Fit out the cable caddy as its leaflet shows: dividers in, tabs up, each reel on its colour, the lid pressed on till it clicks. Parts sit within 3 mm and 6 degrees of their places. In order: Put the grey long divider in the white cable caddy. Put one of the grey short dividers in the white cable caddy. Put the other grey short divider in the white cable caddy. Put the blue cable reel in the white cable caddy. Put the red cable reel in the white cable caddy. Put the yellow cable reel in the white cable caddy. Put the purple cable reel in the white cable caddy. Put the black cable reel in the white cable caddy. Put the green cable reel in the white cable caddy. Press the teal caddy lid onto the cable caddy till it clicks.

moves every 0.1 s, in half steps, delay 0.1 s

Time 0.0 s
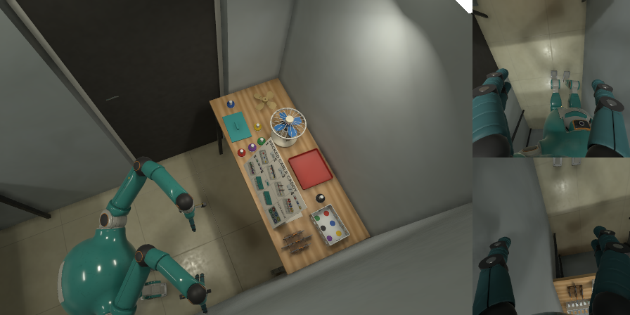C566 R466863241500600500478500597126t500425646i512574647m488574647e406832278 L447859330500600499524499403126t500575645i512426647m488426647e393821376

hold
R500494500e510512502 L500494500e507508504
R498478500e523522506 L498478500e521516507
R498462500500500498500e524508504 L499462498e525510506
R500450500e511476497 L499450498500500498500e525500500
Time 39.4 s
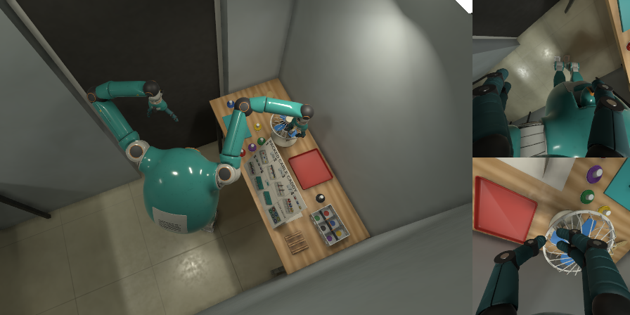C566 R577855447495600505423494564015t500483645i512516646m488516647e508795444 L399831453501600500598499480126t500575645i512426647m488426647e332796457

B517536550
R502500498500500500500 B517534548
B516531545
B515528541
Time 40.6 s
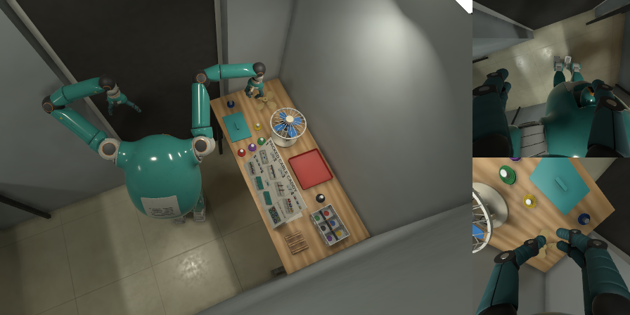C566 R525855503495600503408494540015t500483645i512516646m488516647e456795483 L352832459501600500600499508126t500575645i512426647m488426647e283796442

hold
hold
hold
hold
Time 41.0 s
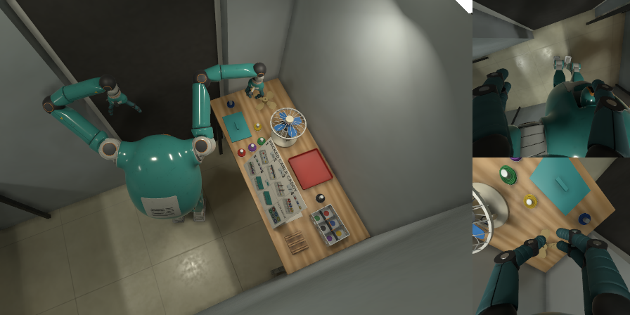C566 R525855503494600503408494540015t500483645i512516646m488516647e456795482 L352831459501600500600499508126t500575645i512426647m488426647e284796443

hold
R487516511
R470536526
R455554539
R446564546498498498500
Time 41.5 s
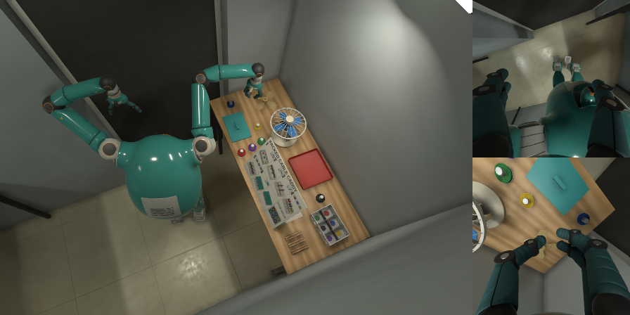C566 R522859506494600503408494540015t500483645i512516646m488516647e453797484 L352831459501600500600499508126t500575645i512426647m488426647e284796443

R442570550
R442572550
R442572550500498500500
R442570550e465540505
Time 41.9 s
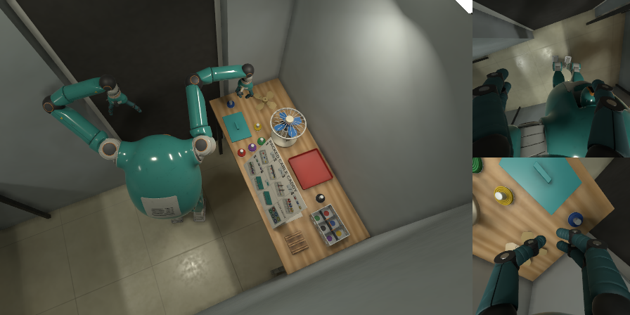C566 R510874516495600502408495539015t500483645i512516646m488516647e444807487 L352831459501600500600499508126t500575645i512426647m488426647e284796443

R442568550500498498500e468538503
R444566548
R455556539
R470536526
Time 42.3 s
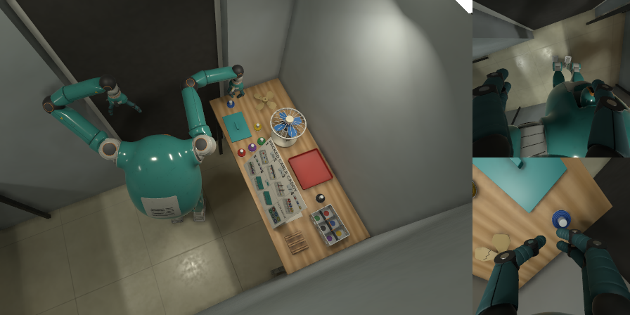C566 R497889527497600501407497538015t500483645i512516646m488516647e437817488 L352832459501600500600499508126t500575645i512426647m488426647e284796443

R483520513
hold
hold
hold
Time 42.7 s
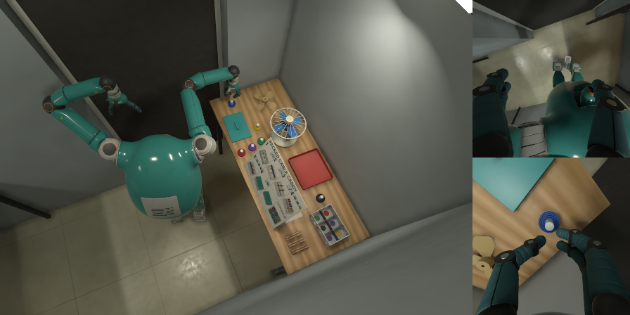C566 R493894531497600502407496538015t500483645i512516646m488516647e435820488 L352831459501600500600499508126t500575645i512426647m488426647e284796443

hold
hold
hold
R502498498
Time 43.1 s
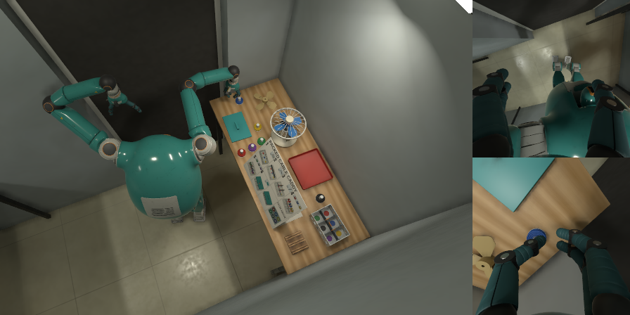C566 R493894531497600502407496538015t500483645i512516646m488516647e435820488 L352831459501600500600499508126t500575645i512426647m488426647e284796443

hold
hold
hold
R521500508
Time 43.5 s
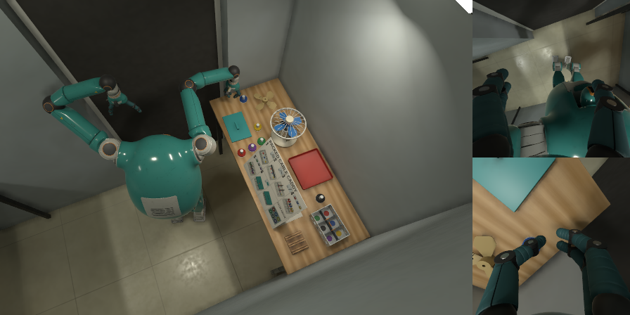C566 R493894531497600502407496537015t500483645i512516646m488516647e435820488 L352831459501600500600499508126t500575645i512426647m488426647e284796443

R547500518
R570500528
R580498532
R568498525
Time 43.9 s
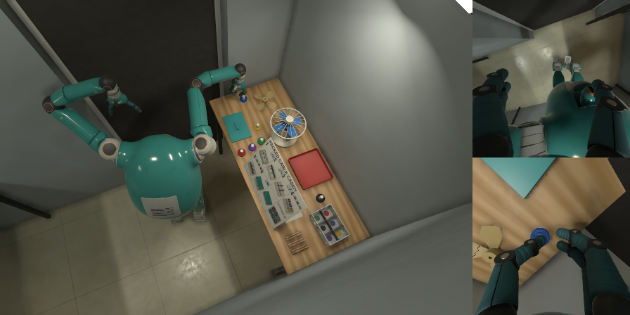C566 R505894535497600501407496538015t500483645i512516646m488516647e444821491 L352831459501600500600499508126t500575645i512426647m488426647e284796443

R549498518
R525500510
hold
hold
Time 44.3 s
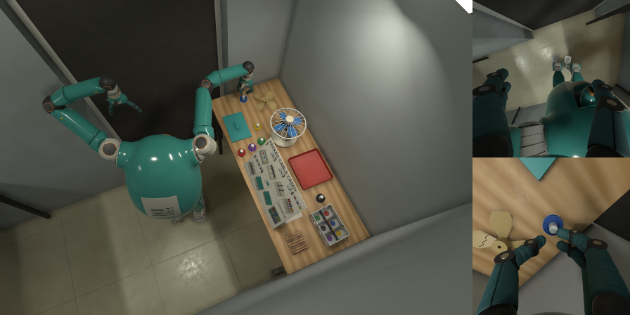C566 R514893539497600501407496537015t500483645i512516646m488516647e456824493 L352831459501600500600499508126t500575645i512426647m488426647e284796443

hold
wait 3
R498500502
hold
hold
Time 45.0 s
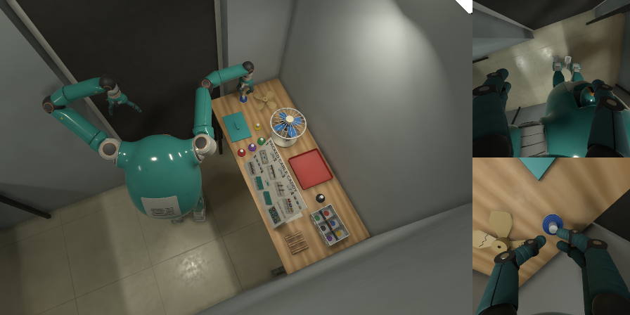C566 R514893539497600502407496538015t500483645i512516646m488516647e456824493 L352831459501600500600499508126t500575645i512426647m488426647e284796443

hold
R498520500t500495500i500505500m500505499
R498542502
R498552504m500505500
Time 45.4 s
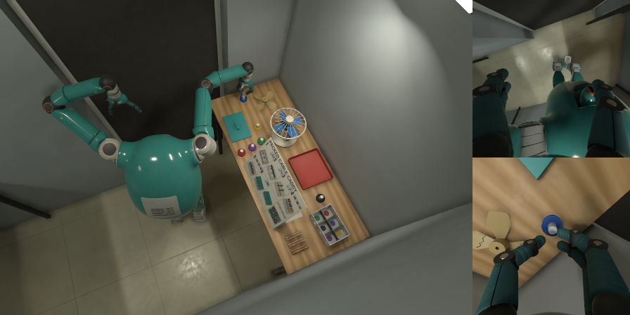C566 R513896539497600502407496538019t500481645i512518646m488517646e456825493 L352831459501600500600499508126t500575645i512426647m488426647e284796443

R498550504
R500540502
R500530500
R500516500
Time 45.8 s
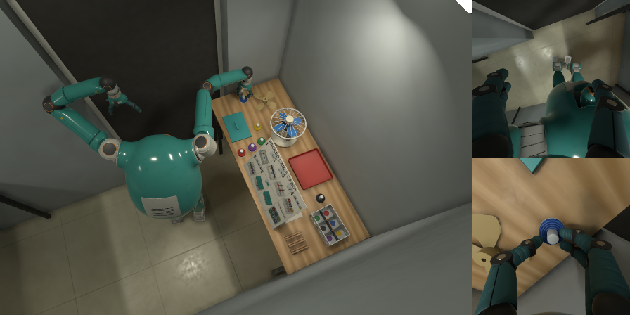C566 R513906539497600502407496538025t500478645i512521647m488521647e457831494 L352831459501600500600499508126t500575645i512426647m488426647e284796443

hold
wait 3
Rt500504500i500495500m500495500
hold
Rt500504500i500495500m500495500
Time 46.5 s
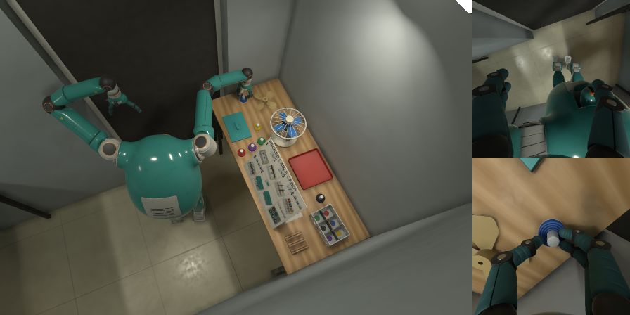C566 R513908539497600502407496538022t500480645i512519647m488519647e457832494 L352831459501600500600499508126t500575645i512426647m488426647e284796443

Rt500504500i500495500m500495500
Rt500504500i500495500m500495500
Rt500504500
Rt500503499i500498499m500497499
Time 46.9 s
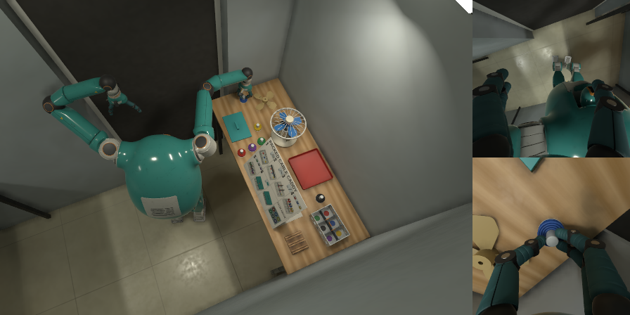C566 R513907539497600502407496538012t500484646i512513647m488514647e457832494 L352831459501600500600499508126t500575645i512426647m488426647e284796443

Rt500510496i500493497m500492496
Rt500515493i500489495m500487494
Ri500490496m500488495
R500488500t500512495i500492497m500490496
R500464500t500512495i500492497m500489496
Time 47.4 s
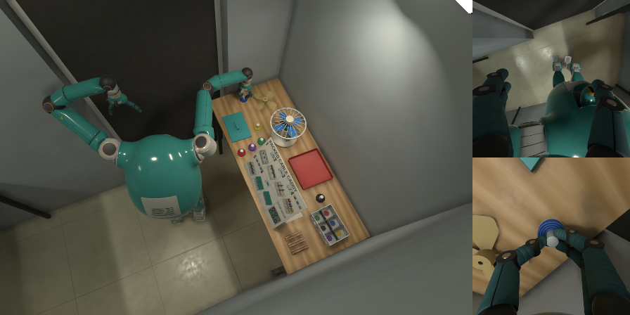C566 R513908539497600502407496538009t500486645i512511646m488513646e457832494 L352831459501600500600499508126t500575645i512426647m488426647e284796443

R507440492e500458496
R518424479t500513495
R529420462
R542428445498500500500
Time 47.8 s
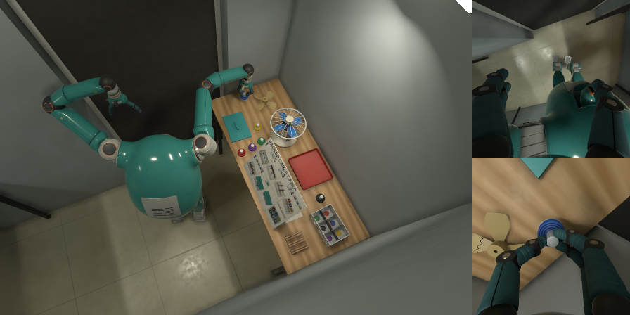C566 R515896537497600502407496538009t500486645i512511646m488513646e457824493 L352831459501600500600499508126t500575645i512426647m488426647e284796443

R549434438
R549434436500502500500
R549432438500502500500
R549434440t500511495
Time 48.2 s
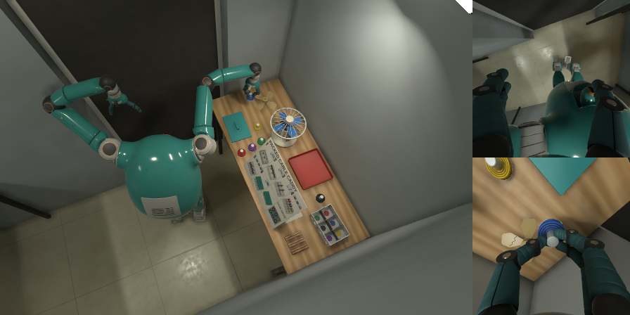C566 R524880524497600502408496538009t500486645i512511646m488513646e459814491 L352831459501600500600499508126t500575645i512426647m488426647e284796443

R549434438498502500500
R547434437i500493497
R547434437e534454479
R549436438e538456475
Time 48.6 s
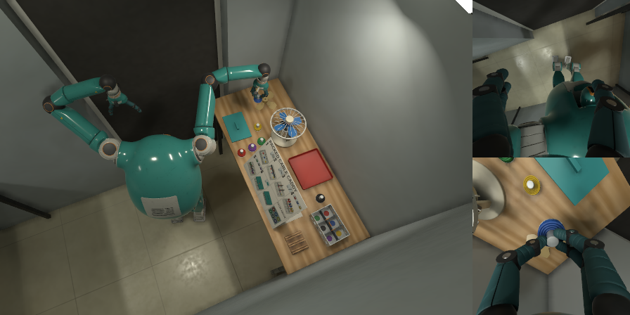C566 R535866511497600502408496539009t500486645i512511646m488513646e465805488 L352831459501600500600499508126t500575645i512426647m488426647e284796443

R549436438500502500500e538458473
R549436440e538464473
R542442447
R531456460
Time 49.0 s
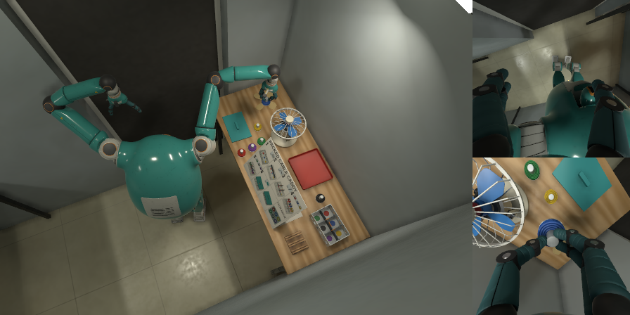C566 R545852497496600502408496540009t500486645i512512646m488513646e474796482 L352832459501600500600499508126t500575645i512426647m488426647e284797443

R518476475
R507490490
hold
hold
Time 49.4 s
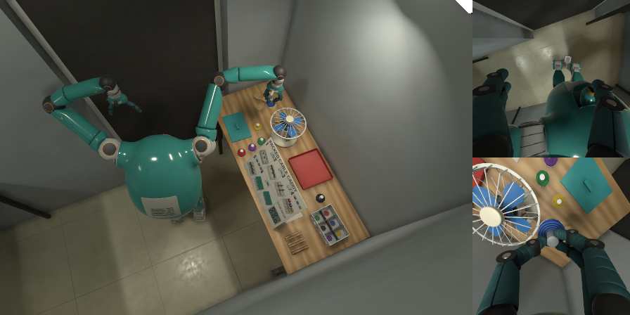C566 R550845491496600502408496540009t500486645i512512646m488513646e478792479 L352831459501600500600499508126t500575645i512426647m488426647e284796443

hold
B498499499
B493495497
B486489493
